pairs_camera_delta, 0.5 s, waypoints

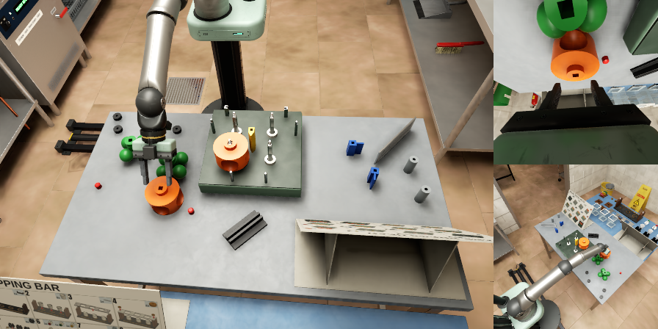R -257 47 973, 0 95 32, 99 4 -11, 58. Base. Camera 912, -7 -57 -82

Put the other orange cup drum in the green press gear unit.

position x=+2 y=+17 z=+23 rotation rx=+0.0 ry=+0.1 rz=+0.1 | base forward=+0 left=+0 turn_left=+0.0
